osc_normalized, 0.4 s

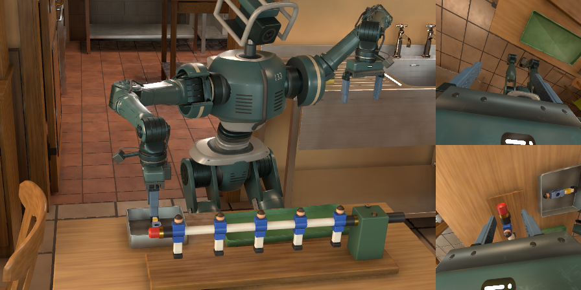R 514 -507 204, 1 0 -100, -97 22 -1, 54. L 345 234 371, 0 0 -100, 0 -100 0, 110. Base. Camera 1870 -972 984, -83 39 -39, 41 91 5

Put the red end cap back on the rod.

[-0.526, 0.119, 0.105, 0.000, 0.000, 0.000, -0.26, 0.000, 0.000, 0.000, 0.000, 0.000, 0.000, -1.00, 0.000, 0.000, 0.000]
